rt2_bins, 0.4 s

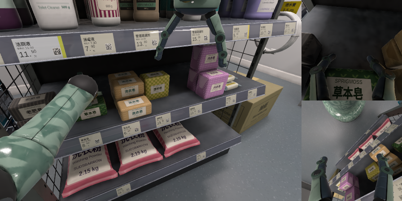R 352 62 239, 0 0 -100, 0 100 0, 83, tips 0 -50 96, 0 49 97. L 440 394 41, 56 58 -59, 72 -69 0, 55, tips 0 33 96, 0 -33 97. Camera 124 34 304, 78 31 -54, 37 -93 0

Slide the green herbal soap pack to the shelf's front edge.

0 128 128 128 128 128 128 0 128 128 128 128 128 128 113 96 131 129 126 125 87 128 128 128 128 128 128
